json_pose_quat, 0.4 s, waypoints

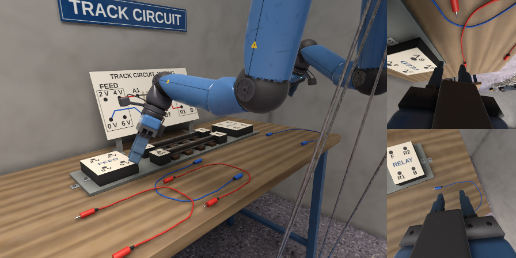R 413 -430 201, 46 -29 -84, -22 -95 21, 38. L 482 311 100, 8 50 -86, -90 41 15, 38. Base. Camera -102 607 342, 72 -65 -26, -68 -74 -4
{"right": {"position": [0.413, -0.430, 0.201], "rotation": [0.132, 0.956, -0.080, 0.251], "gripper": 0.038}, "left": {"position": [0.482, 0.311, 0.100], "rotation": [0.171, -0.507, 0.822, 0.197], "gripper": 0.038}, "base": [0.000, 0.000, 0.000]}

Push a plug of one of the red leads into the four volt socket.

{"right": {"position": [0.433, -0.436, 0.211], "rotation": [0.093, 0.904, -0.258, 0.328]}, "left": {"position": [0.451, 0.440, 0.062], "rotation": [0.254, -0.652, 0.669, 0.251]}}
